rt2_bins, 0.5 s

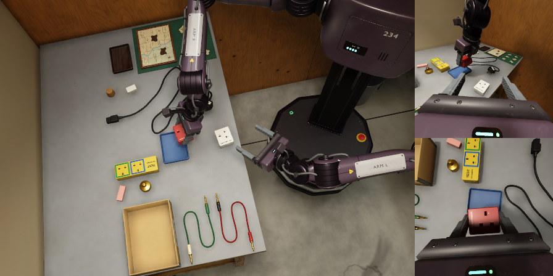R 471 -471 906, 27 -27 -93, -70 -71 0, 64. L 433 -236 984, -28 -92 -28, -96 29 0, 85. Camera 893 -76 2147, -32 -23 -92, -42 91 -8

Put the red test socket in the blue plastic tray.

0 151 103 99 127 127 92 130 128 128 128 128 128 128 57
